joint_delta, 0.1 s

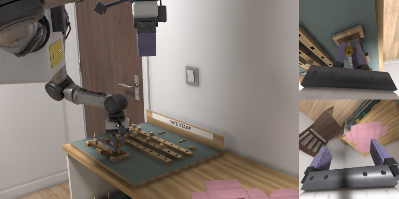R joints 139 75 -120 126 -70 98 -131, 365 -367 1401, 0 0 -100, 0 100 0, 94. L joints -13 38 -29 120 25 -88 131, 256 256 925, 0 0 -100, -100 -3 0, 20. Torso joints 661. Base. Camera 332 -1241 1513, 4 96 -26, 100 -5 -4

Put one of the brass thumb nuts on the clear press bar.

L500499499497499503499480 B500500500
